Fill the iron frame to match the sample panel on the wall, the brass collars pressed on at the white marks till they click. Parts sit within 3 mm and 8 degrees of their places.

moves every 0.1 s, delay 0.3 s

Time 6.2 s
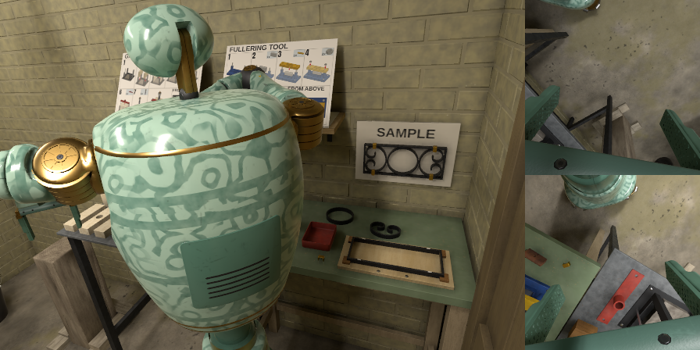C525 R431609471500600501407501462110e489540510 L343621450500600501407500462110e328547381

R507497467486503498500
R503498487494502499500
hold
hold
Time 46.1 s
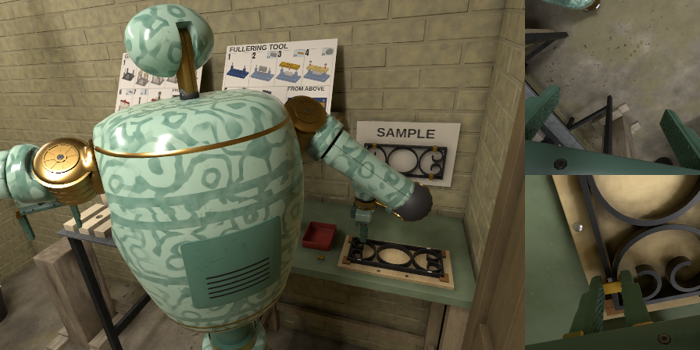C525 R571678491499600500463500407018e577602421 L343621450500600501407500462110e328547381

hold
hold
R500505500
R500508500
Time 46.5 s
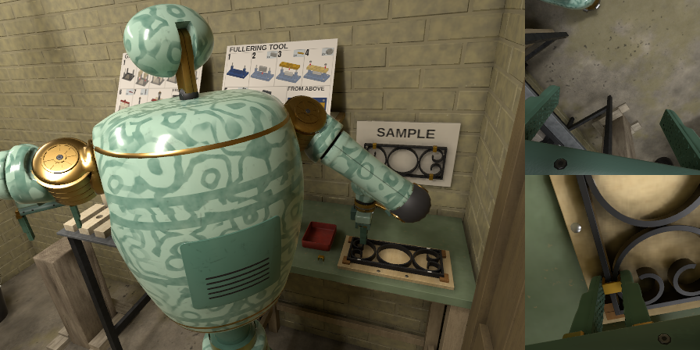C525 R571679491499600501463500407018e577602421 L343621449500600501407500462110e328547381

hold
R500509499
hold
hold
R499505500
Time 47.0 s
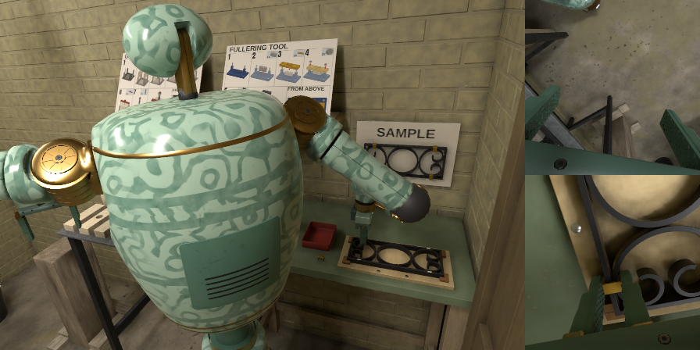C525 R571679491499600501463500407019e577602421 L343621449500600501407500462110e328547381

R499501500
hold
hold
hold
R499501500500500500510
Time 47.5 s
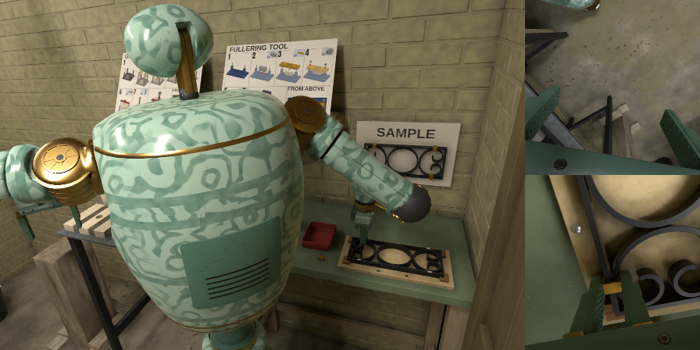C525 R571679491499600501463500407018e577602421 L343621450500600501407500462110e328547381

R499501500500500500507
hold
hold
hold
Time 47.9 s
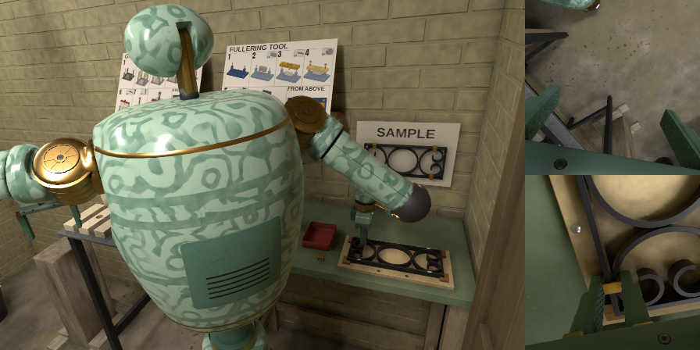C525 R571679491499600501463500407029e577602421 L343621450500600501407500462110e328547381

hold
hold
hold
R501499500
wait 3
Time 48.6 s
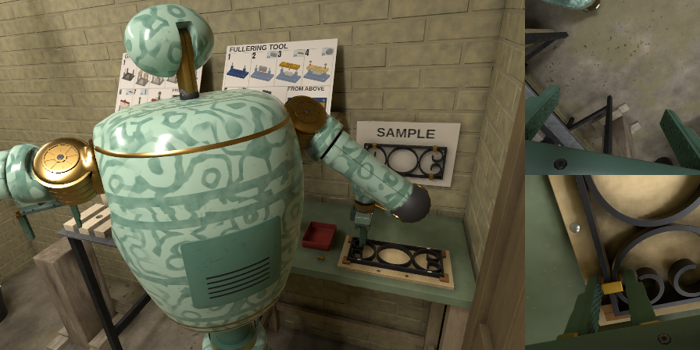C525 R571679491499600501463500407025e577602421 L343621450500600501407500462110e328547381

R500491500
R498481499500502500500
R488480496500510500500e501495493
R478484493500519500503e496501491
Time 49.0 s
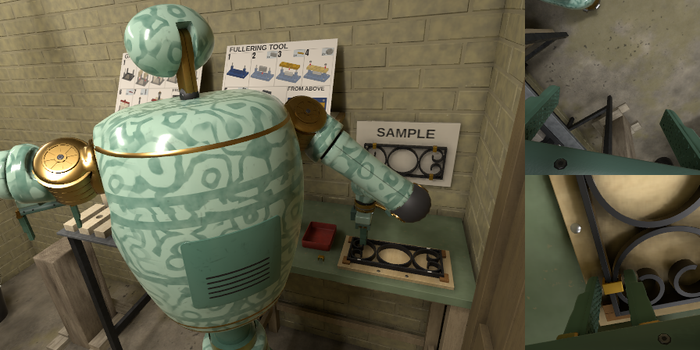C525 R571679491499600501463500407025e577602421 L343621450500600501407500462110e328547381

R473490491500527500500e492506490
R471496490500532500503
R472499490500534500500
R474499491500534500500
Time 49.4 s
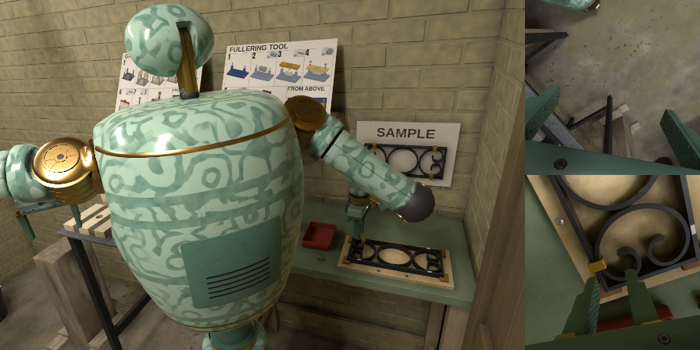C525 R563671488499600501440500420028e576601417 L343621450500600501407500462110e328547381

R475499491500534500500e482514492
R475500491500534500500e479516491
R474500491500534500500e478516491
R473501490500533500503e476516491
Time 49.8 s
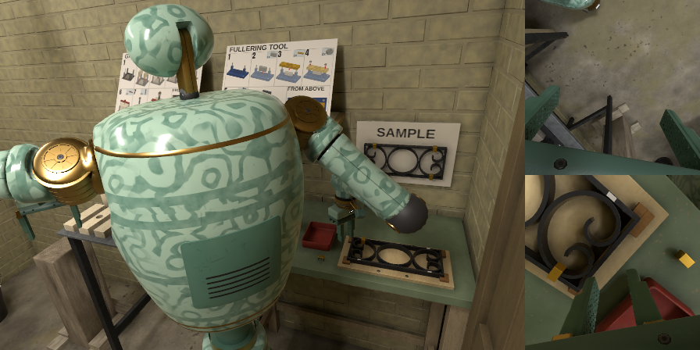C525 R551670483500600501408500461031e570606412 L343621450500600501407500462110e328546381

R472502490500533500500e472516490
R472503490500532500500e469516490
R476504492500526500500e471513491
R482506493500518500500
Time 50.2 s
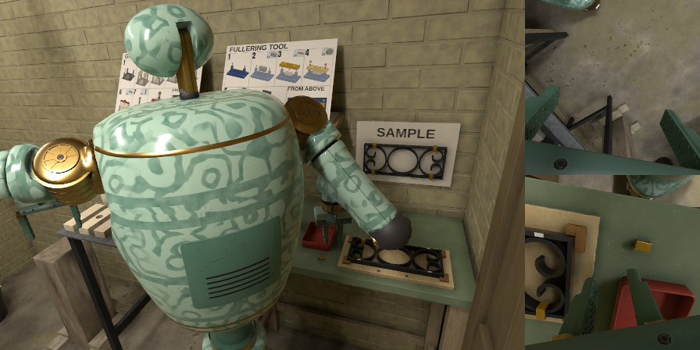C525 R541671479500600500400500505034e562611409 L343621450500600501407500462110e328547381

R491505497500509500500
R498502499
hold
hold
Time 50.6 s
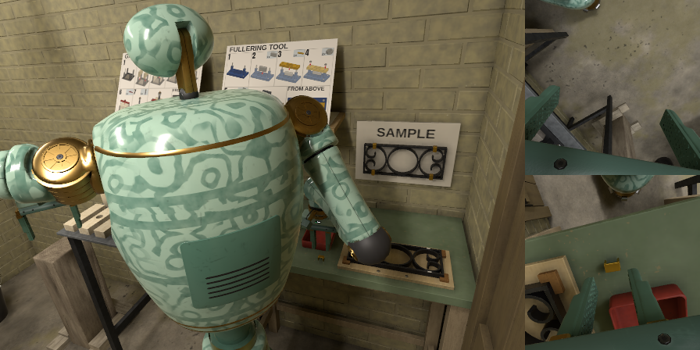C525 R531673476500600500408500539034e549617405 L343621450500600501407500462110e328546381

R500504499500502500500
R501510499500505500500
R501516499500504500500
R501519499500502500500
R501517499
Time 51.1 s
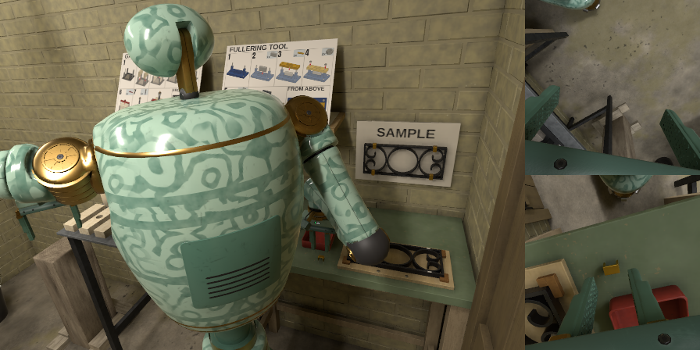C525 R531674476500600500408500540034e549617404 L343621450500600501407500462110e328546381

R500513500
R500507500
R500502500
hold
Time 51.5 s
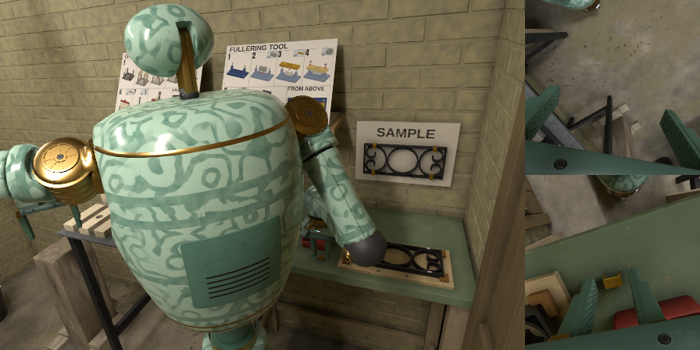C525 R532682475500600500410500544034e547618404 L343621450500600501407500462110e328546381

R500500500500501500466
hold
hold
hold
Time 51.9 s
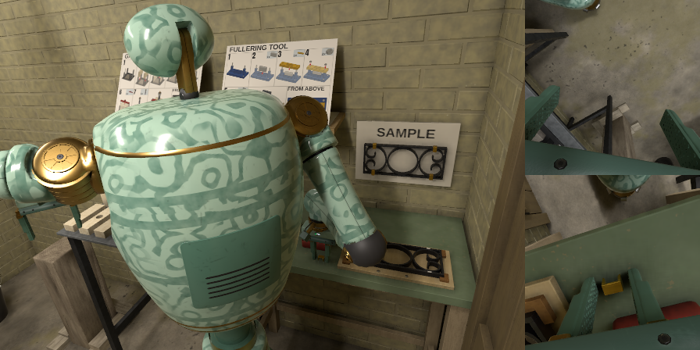C525 R531683475500600500410500544034e547618404 L343621450500600501407500462110e328546381

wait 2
R501490500
R504479499500502500500
R515473493500509500500
R529473487500516500500
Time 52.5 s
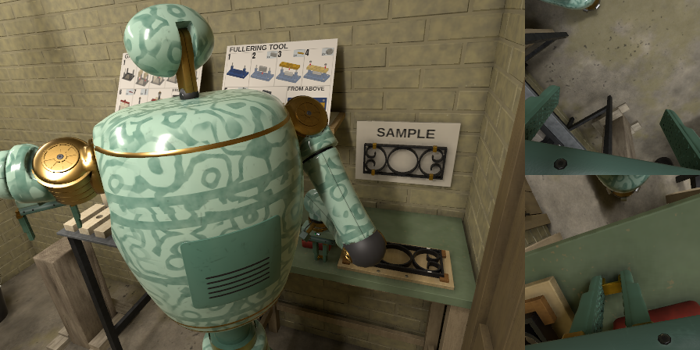C525 R531683475500600500411500545018e547618404 L343621450500600501407500462110e328546381

R540482483500521500500
R546492481500525500500
R549497480500527500500
R549499480500529499500
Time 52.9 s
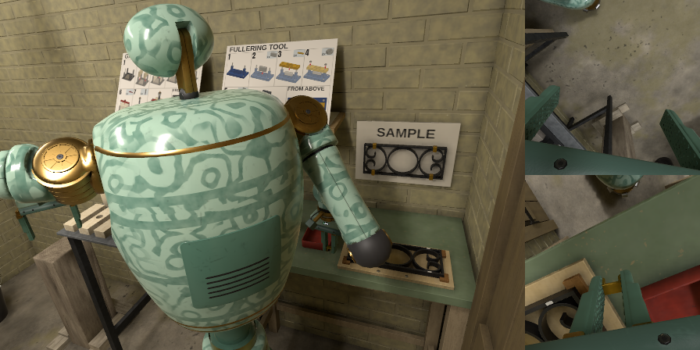C525 R540672472500600500420499559018e548615400 L343621450500600501407500462110e328546381

R549499480500530499500
R549499480500530499500e500495494
R548500480500530499500e501497497
R548500480500530500500e505496499
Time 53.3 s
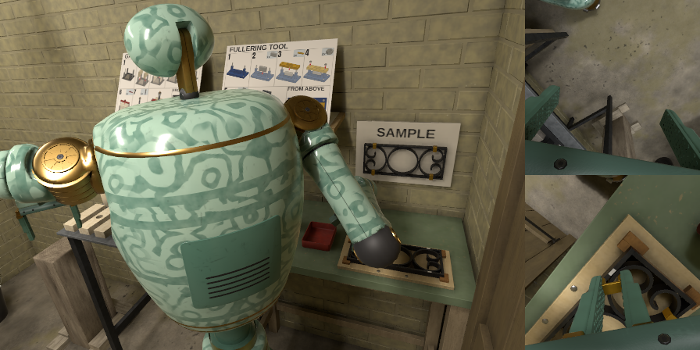C525 R562671464499600500452499588018e550609393 L343621450500600501407500462110e328546381

R549499480500529500500e508496501
R548500480500527499500
R547502481500524499500
R545504482500521499500
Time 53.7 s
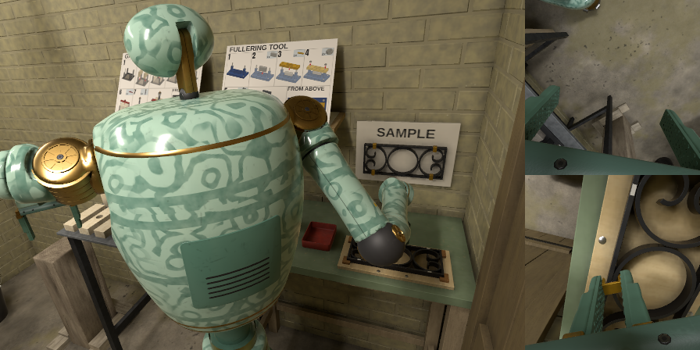C525 R584671456498600500496500600018e551607391 L343621450500600501407500462110e328547381

R534508486500515499500
R520511491500509499500
R509507496500504499500
R502502499499501499500
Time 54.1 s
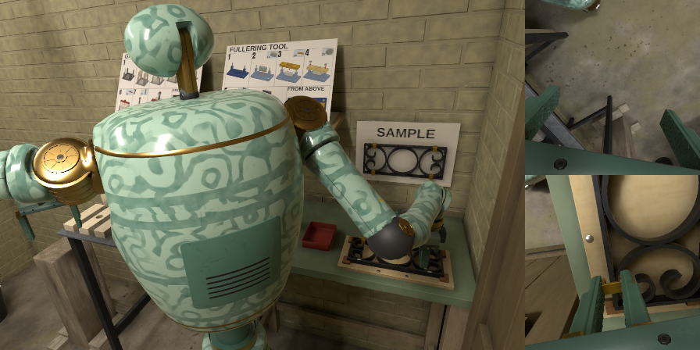C525 R605673447497600501533500594018e557605395 L343621450500600501407500462110e328547381

hold
hold
hold
hold
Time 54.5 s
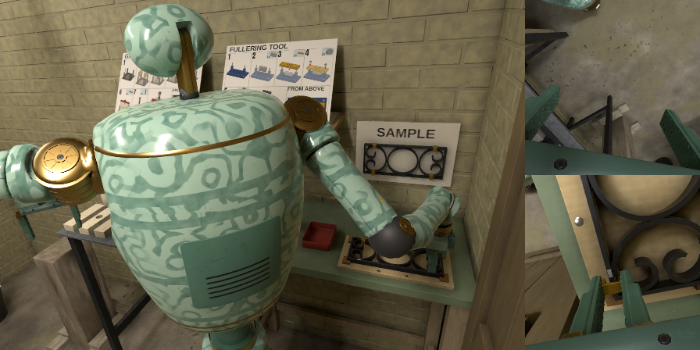C525 R608675446499600500537500593018e558606396 L343621450500600501407500462110e328547381

R498502502500500499500
R497504503501500498500
R498506502
R499508500
R500508500
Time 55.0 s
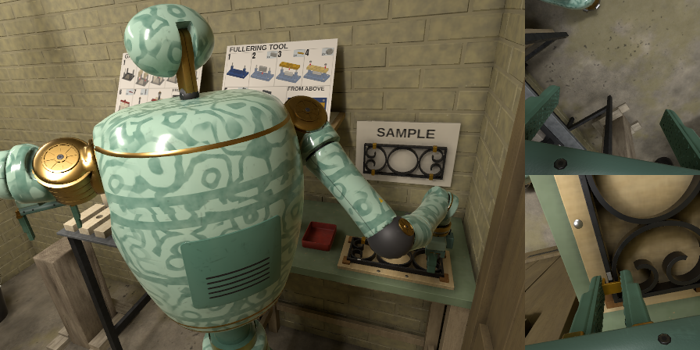C525 R607676447500600501537499593018e557607396 L343621450500600501407500462110e328547381

R500507500
R500506500
R500505500
hold
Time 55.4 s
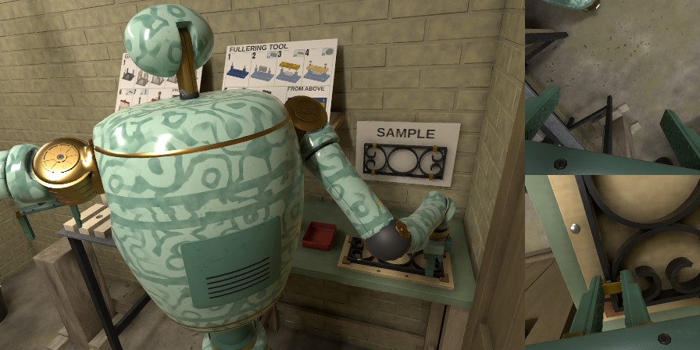C525 R607679447500600501537499593018e556608397 L343621450500600501407500462110e328547381

hold
hold
R500506500
R500508500
R500509500
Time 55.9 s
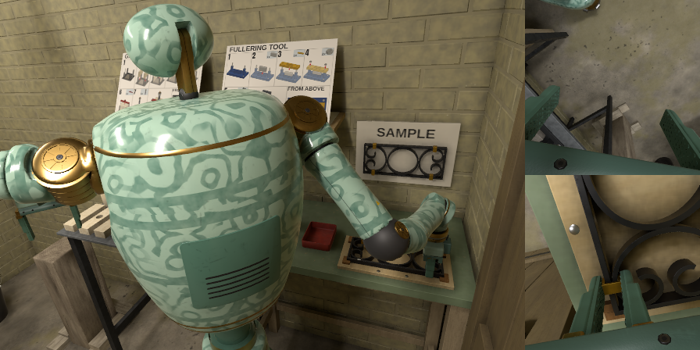C525 R607680447501600501537499593018e556608397 L343621450500600501407500462110e328547381

hold
R500509501
R500508501
R500505501e497504503
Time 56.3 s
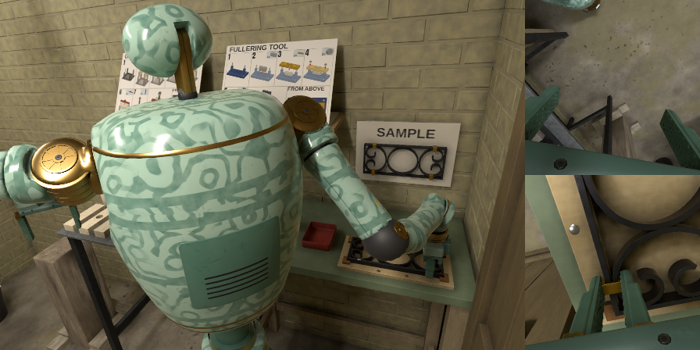C525 R607680447501600501537498593019e556609397 L343621449500600501407500462110e328547381

R500502501e497503501
R500501501
hold
hold
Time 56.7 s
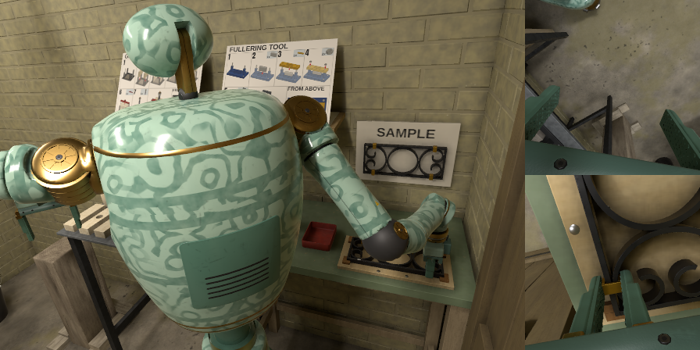C525 R607680447500600501537499593018e556609397 L343621450500600501407500462110e328546381

R500501501500499500510
R500501501500499500507
hold
hold
hold
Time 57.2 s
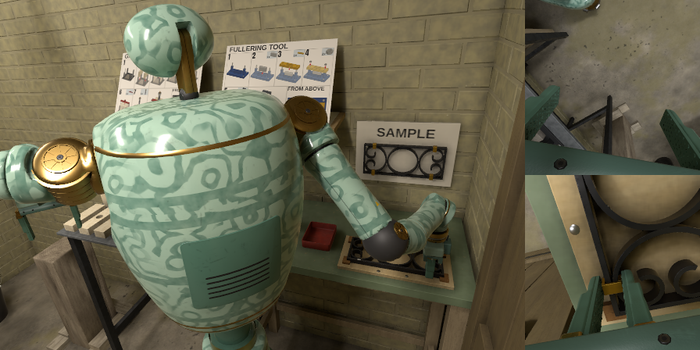C525 R607680447500600501536499593029e555609397 L343621450500600501407500462110e328547381

hold
R500490500
R499480502
R494473509500497500500
R487471520500494500500
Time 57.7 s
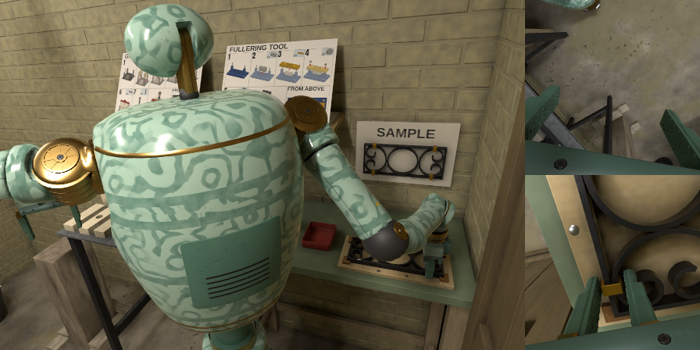C525 R607681447500600501536499593025e555609398 L343621450500600501407500462110e328547381

R479479533499491500500
R473490543499489500500e509505515
R470497547500488501500e509510522
R470500548500487501500e511509525
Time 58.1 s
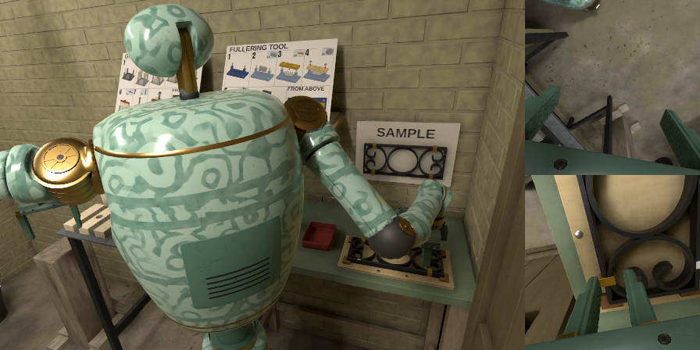C525 R603668453501600501530499595025e559605396 L343621449500600501407500462110e328547381

R470500547500486501500e512509528
R470500547500485501503e511509531
R470500547500485501500e510508534
R471500547501484500500e509508537
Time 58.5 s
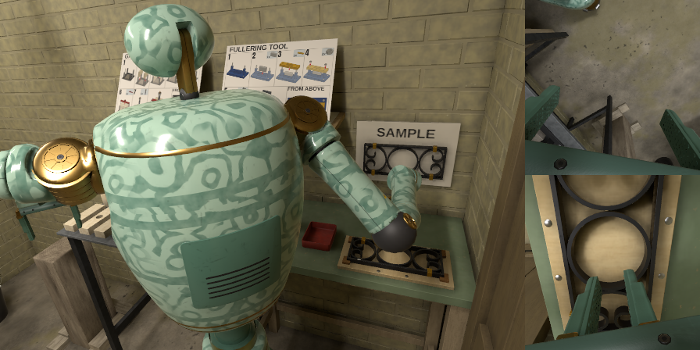C525 R591667471501600500514500599025e562608403 L343621450500600501407500462110e328547381

R470501547501483500500e508507539
R470500547500483501500e506506543
R470500547500483501500e502506545
R470500547500483501503e499505546
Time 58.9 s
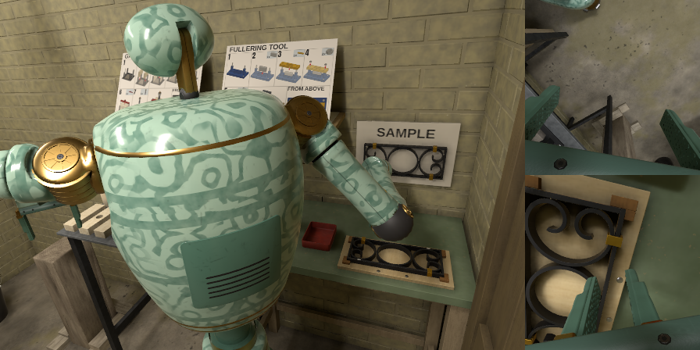C525 R575667494501600501487499599028e567613423 L343621450500600501407500462110e328547381

R470500547501482501500e495504547
R470500547501482501500e491503547
R470500547500482501500e486502547
R469500547500481501500e482501547
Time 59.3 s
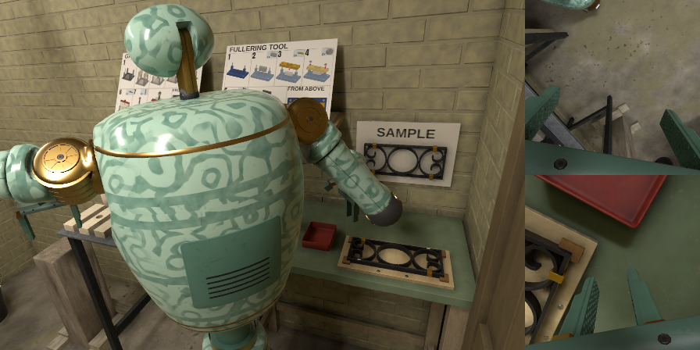C525 R563667512500600500465500594031e567614439 L343621450500600501407500462110e328547381

R467500546501482500500e478501545
R465500544501482500503e474500543
R461500539501482501500e470498539
R456500534501482501500e468497534
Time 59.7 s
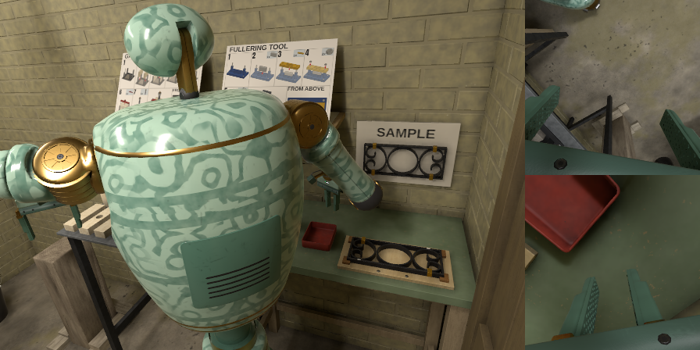C525 R550667533500600500440500580031e561615460 L343621450500600501407500462110e328546381

R451500526500482501500e467499528
R447500518500483501500
R444500510501484501500
R444500502501484501500
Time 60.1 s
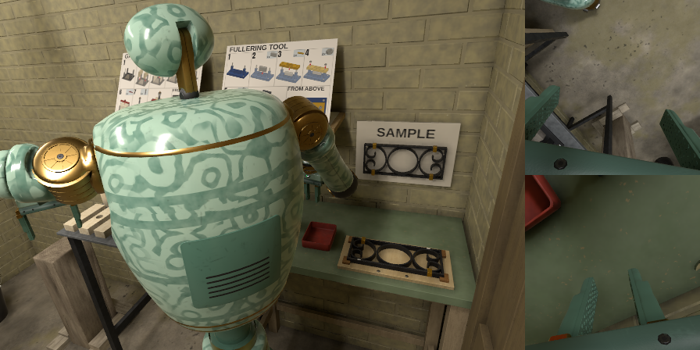C525 R533666550501600500420500560034e548614478 L343621450500600501407500462110e328546381

R445500494500485500500
R445500489500485500500
R445500487500486501500
R446501487500487501500
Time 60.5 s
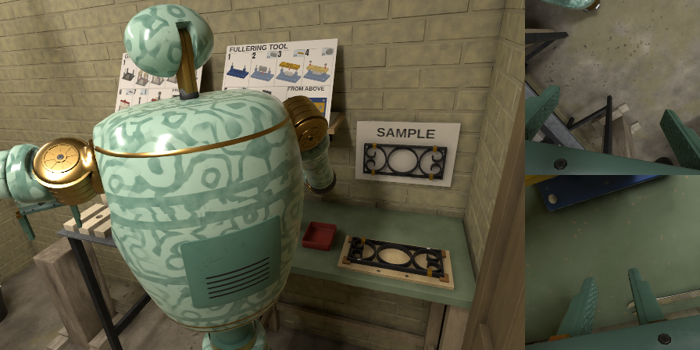C525 R509666554500600500408500538034e534615485 L343621450500600501407500462110e328547381

R447502487500488501500
R450505487500489500500
R462510490500492500500
R477513494500495501500
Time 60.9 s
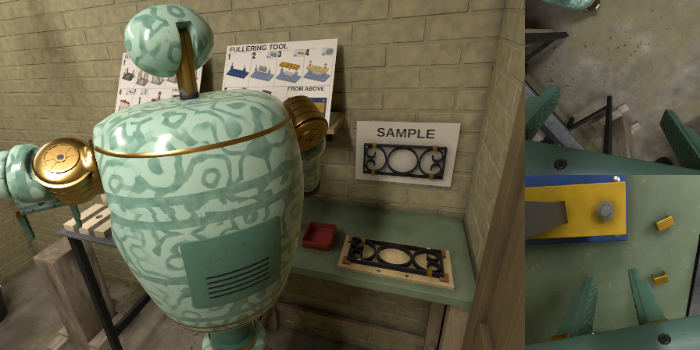C525 R485667549500600500401500517034e522617486 L343621450500600501407500462110e328547381

R490509497
hold
hold
hold
